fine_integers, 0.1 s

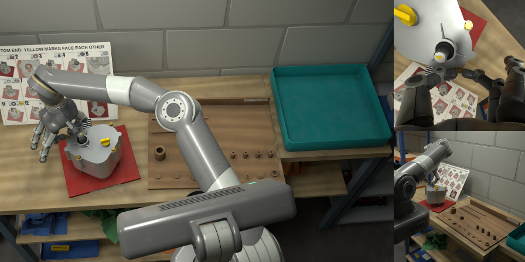R 627 434 168, 0 0 -100, -45 89 0, 8, tips 0 -16 158, 30 105 171, 0 15 160, -30 104 172. Base. Camera -229 240 1441, 52 -15 -84, -21 -98 4
62656,43415,16772,7197,-30571,29,763,0,-1615,15767,3034,10489,17096,0,1478,16039,-3034,10422,17178,0,0,0

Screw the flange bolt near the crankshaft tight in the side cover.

62619,43435,16719,13366,-28419,24,1119,0,-1819,15763,3034,10672,16970,0,1617,16027,-3034,10622,17048,-2,-1,1
